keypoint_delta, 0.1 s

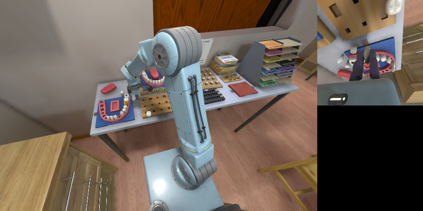R -137 498 467, 0 100 0, 12 0 -99, 14. Base. Head -14 51. Camera 1534, 0 78 63, 100 0 0

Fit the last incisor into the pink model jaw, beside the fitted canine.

R459498468495500492505500504
